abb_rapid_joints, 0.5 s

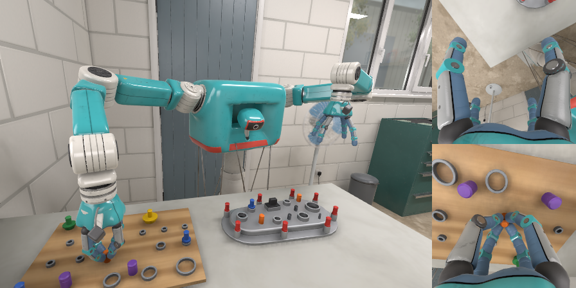R joints 55 92 -75 83 -79 67 -38, 400 -602 915, 0 -1 -100, -78 -63 0, 10, tips 0 -11 124, 12 0 125, 0 13 124, -11 0 124. L joints 89 46 -63 106 -80 99 -11, 412 122 1092, 0 0 -100, 0 -100 0, 126, tips 0 73 123, 73 0 123, 0 -73 123, -73 0 123. Torso joints 478. Base. Camera 812 -593 1253, -83 49 -27, 50 86 4
T_ROB_R: MoveAbsJ [54.6,92.4,-75.4,83.2,-78.5,67.1,-37.5], vmax, fine, tool0;
T_ROB_R: g_MoveTo 9.8;
T_ROB_R: Set_thumb [0.0,-10.7,124.0];
T_ROB_R: Set_index [11.8,0.0,124.6];
T_ROB_R: Set_middle [0.0,12.5,124.2];
T_ROB_R: Set_ring [-11.3,0.0,124.4];
T_ROB_L: MoveAbsJ [89.4,46.0,-63.0,105.7,-80.3,98.7,-10.7], vmax, fine, tool0;
T_ROB_L: g_MoveTo 126.1;
T_ROB_L: Set_thumb [0.0,72.7,123.1];
T_ROB_L: Set_index [72.8,0.0,123.1];
T_ROB_L: Set_middle [0.0,-72.8,123.1];
T_ROB_L: Set_ring [-72.8,0.0,123.1];
Set_torso [477.9];
Set_base [0.0,0.0,0.0];

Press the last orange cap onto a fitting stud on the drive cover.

T_ROB_R: MoveAbsJ [58.5,95.0,-73.1,86.7,-78.4,73.0,-34.4], vmax, fine, tool0;
T_ROB_R: g_MoveTo 0.0;
T_ROB_R: Set_thumb [0.0,18.8,98.8];
T_ROB_R: Set_index [-28.8,0.0,84.0];
T_ROB_R: Set_middle [0.0,-27.6,85.0];
T_ROB_R: Set_ring [29.4,0.0,83.4];
